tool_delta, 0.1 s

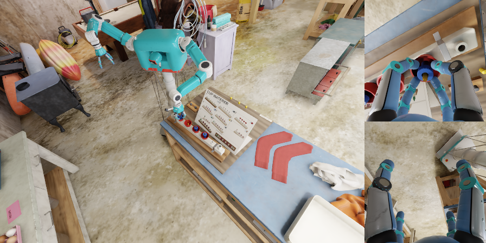R -739 613 1202, 1 100 -2, 94 -1 -34, 126, tips 0 -73 123, 72 0 123, 0 72 123, -72 0 123. L -140 901 771, 2 100 -3, -87 3 50, 32, tips 0 23 123, 23 0 123, 0 -23 123, -23 0 123. Base. Camera 1849, -11 78 62, 99 14 0

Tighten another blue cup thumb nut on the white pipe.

R500500500t500500500i500500500m500500500r500500500 L501500499501498443501t500500501i500500500m500500500r500500500 B500500500
